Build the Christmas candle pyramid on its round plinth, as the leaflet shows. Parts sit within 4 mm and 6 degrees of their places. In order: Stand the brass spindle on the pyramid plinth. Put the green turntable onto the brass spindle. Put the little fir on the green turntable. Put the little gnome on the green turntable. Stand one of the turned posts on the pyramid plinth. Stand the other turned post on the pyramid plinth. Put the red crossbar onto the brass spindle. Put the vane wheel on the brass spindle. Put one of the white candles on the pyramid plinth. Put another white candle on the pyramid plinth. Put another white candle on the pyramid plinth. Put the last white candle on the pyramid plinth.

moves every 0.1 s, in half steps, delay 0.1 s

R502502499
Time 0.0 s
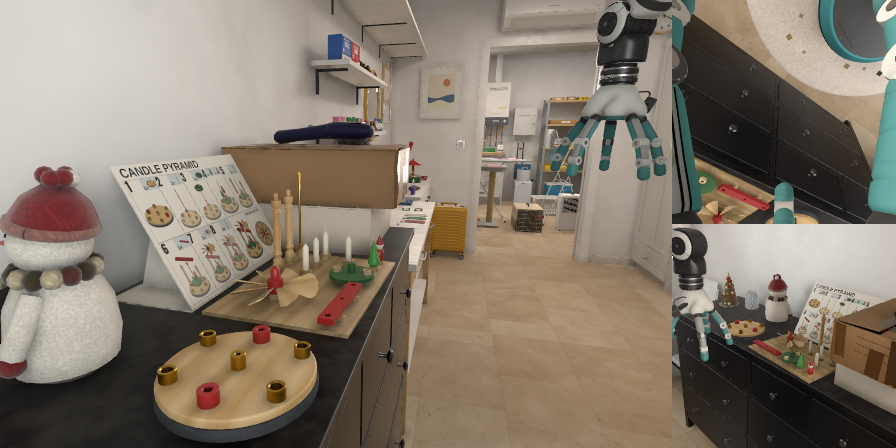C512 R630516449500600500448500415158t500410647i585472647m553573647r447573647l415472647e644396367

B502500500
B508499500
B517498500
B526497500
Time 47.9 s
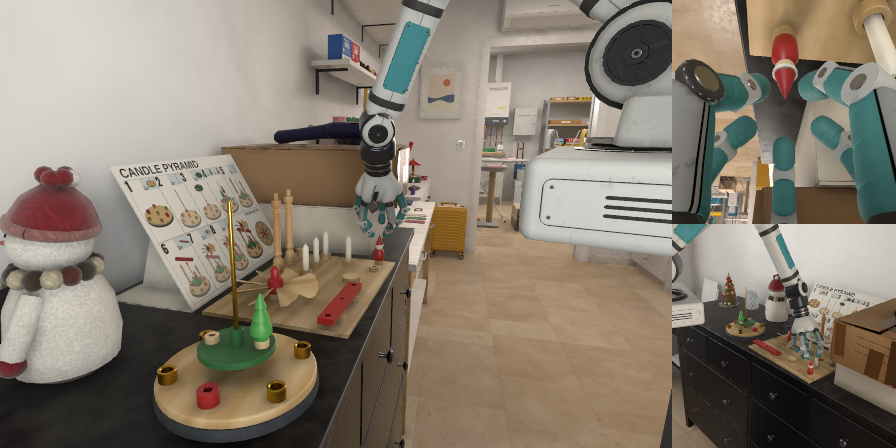C512 R529558494509592538461469586039t500472646i526492646m516522646r484522646l474492646e557416428

R503572500t500501500i497501499m499498500r502498499l502501499
R502564499t500504499i494502498m496495498r504494498l507502498
R502546499t500500501i501500501m501501501r499501501l499500501
R503524497t500499501
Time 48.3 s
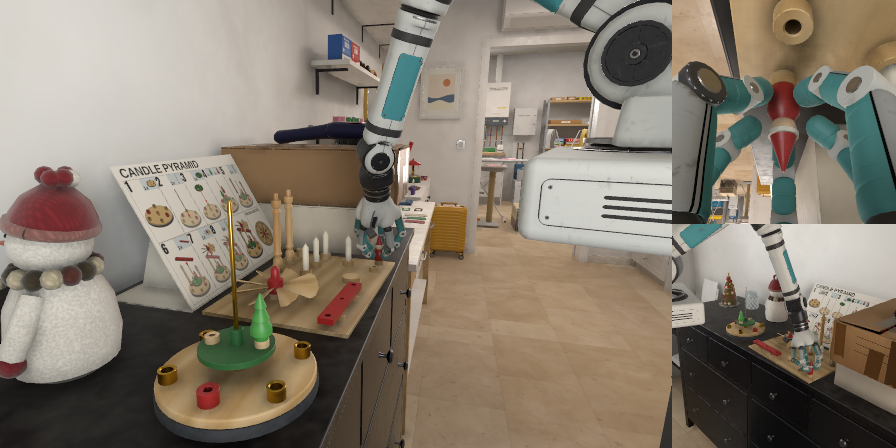C512 R528571495509592537461469586030t500476645i521493645m513519645r487518645l479493645e552424434

hold
Rl498499501
hold
Rt500502500i498500500m499499500r502498500l501500500
Rt500505500i495501500m497496500r503496500l505501500
Rt500505500r504496500
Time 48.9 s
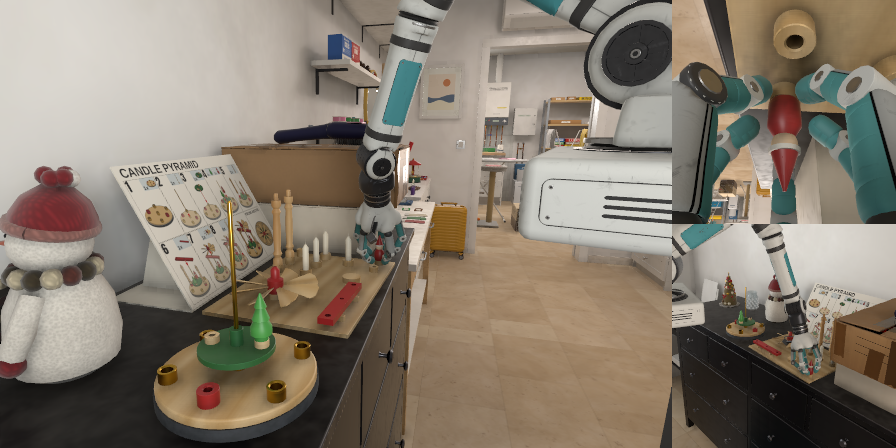C512 R529572494509592538461469586036t500474647i525492647m516522647r485521647l475492647e552425434

Rt500505500i495502500m497496500r504495500l505502500
Rt500505500i495502500m497496500r504495500l505502500
Rt500505500i495502500m497496500r503495500l505502500
Rt500505500i494502500m497496500r504495500l505502500
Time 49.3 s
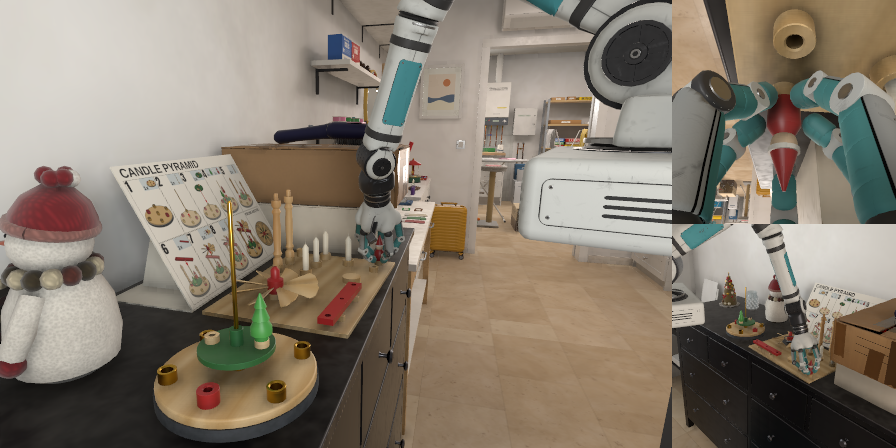C512 R529572494509592538461469586024t500480647i519494647m512517647r489516647l481494647e552425434

Rt500500499i499500500m497496500r501499499l505502500
Rt500499499i499500499l501500499
Rt500506497i492503495m496495496r505491495l507502496
Rt500511496i486505492m493491493r509487492l512504493
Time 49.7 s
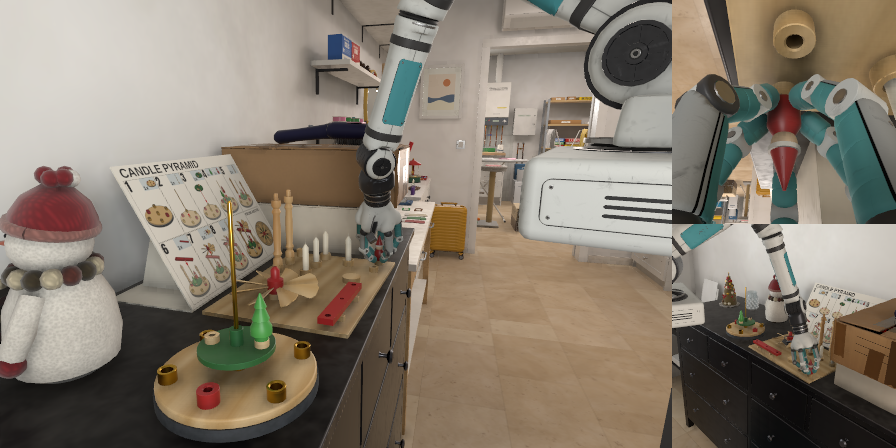C512 R529572494509592538461469586022t500480647i519494648m511515648r489516648l482494648e552425434

Rt500514494i482506490m491488491r511484490l516506491
R502500499
R501490502t500512494m492488492
R502480499i483504491
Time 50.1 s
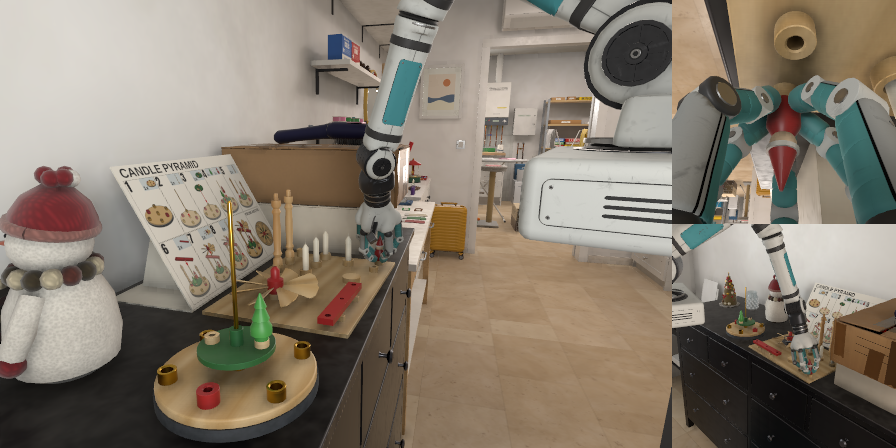C512 R529572494509592537460469586018t500482647i517495647m510514646r490514647l484495647e552424434

R501476489r509485491
R499478472
R491478450
R482476429498500501500
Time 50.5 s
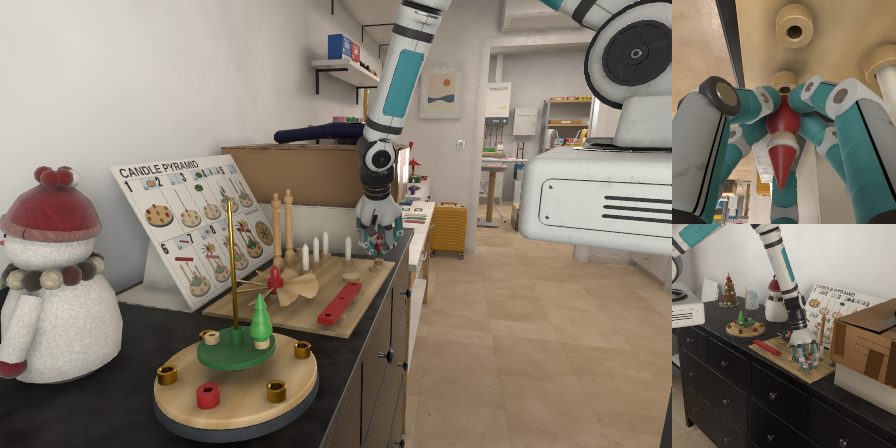C512 R528566491509592538461469586018t500482647i517495647m510514646r491514647l484495647e553419429

R467476415
R456476409498502501500
R448478408497506500500
R442480410496512501500
